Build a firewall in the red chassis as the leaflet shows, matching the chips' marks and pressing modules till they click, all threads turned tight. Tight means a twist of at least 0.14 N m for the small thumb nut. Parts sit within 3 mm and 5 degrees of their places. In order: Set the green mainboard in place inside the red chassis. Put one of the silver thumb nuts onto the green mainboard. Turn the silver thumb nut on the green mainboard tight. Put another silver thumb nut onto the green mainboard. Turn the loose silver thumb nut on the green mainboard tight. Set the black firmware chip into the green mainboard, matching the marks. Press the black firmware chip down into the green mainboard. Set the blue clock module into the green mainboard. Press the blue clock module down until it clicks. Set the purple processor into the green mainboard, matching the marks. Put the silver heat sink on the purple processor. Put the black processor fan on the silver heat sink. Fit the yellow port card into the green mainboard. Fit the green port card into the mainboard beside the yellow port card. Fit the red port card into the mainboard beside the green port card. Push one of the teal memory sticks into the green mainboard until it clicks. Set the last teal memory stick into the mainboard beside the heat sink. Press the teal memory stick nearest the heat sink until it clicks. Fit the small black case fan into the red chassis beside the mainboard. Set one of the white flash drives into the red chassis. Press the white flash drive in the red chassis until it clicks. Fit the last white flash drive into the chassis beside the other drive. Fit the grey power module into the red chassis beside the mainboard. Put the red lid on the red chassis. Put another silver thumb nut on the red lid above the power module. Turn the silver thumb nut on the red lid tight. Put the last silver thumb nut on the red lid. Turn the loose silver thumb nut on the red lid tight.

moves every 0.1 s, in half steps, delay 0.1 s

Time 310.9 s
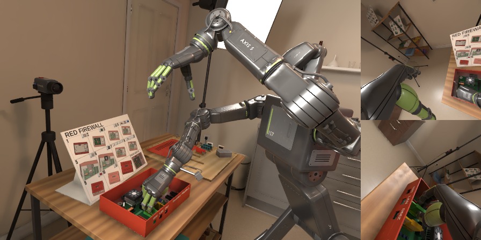C515 R488627423474596509448493415004t514539623i524558625m507559625r490543556l478542551e532563511 L498522404500600500597500523096t515512623i521394624m504394625r487393622l472396602e573513369

R502508507
R502506507
R502504507t504525489i498488496
hold
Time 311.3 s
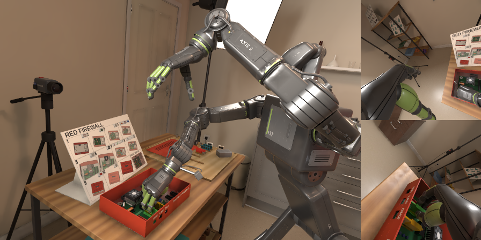C515 R488627424474596509448494415004t514539623i524559625m505559625r490543556l478542551e532562512 L497522404500600500597500523096t515512623i521394624m504394625r487393622l472396602e573513369

hold
hold
R502500504t503523490m500488495
R502496504i498489495
